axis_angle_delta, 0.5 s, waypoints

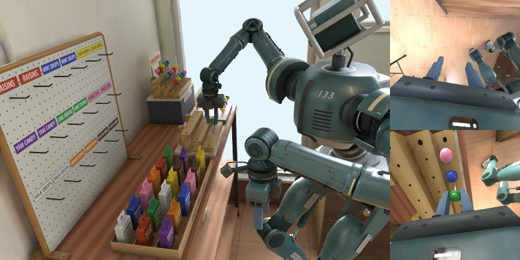R 292 -419 103, -2 -5 -100, -82 57 -2, 24. L 436 217 124, 0 0 -100, -72 -69 0, 53. Base. Camera 775 756 686, -29 -85 -44, -93 36 -9

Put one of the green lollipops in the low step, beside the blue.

right position: -0.1 0.0 -1.2; rotation: -0.27 -0.96 -0.02 0.5; gripper: 2.1
base: 0.0 0.0 0.0
